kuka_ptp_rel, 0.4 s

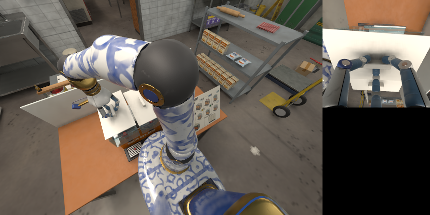R joints -43 6 -11 109 -2 69 60, 374 182 406, -3 -8 -100, 89 -46 2, 26, tips 0 -24 147, 18 14 147, -15 8 147. Torso joints 587. Base. Camera 1 117 878, 47 -27 -84, -49 -87 0

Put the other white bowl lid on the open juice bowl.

PTP_REL {A1 0.45, A2 1.23, A3 0.16, A4 2.49, A5 0.55, A6 -3.89, A7 -2.11}
GRIP(11.5)
